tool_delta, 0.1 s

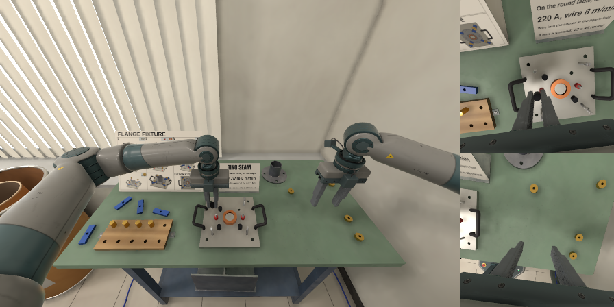R 337 460 344, 0 100 0, 100 0 0, 66. L -71 515 375, -1 100 0, 100 1 1, 16. Base. Head 0 35. Camera 757, 0 58 81, 100 0 0

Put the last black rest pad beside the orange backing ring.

R500500500 L518569500499501500484 B500500500
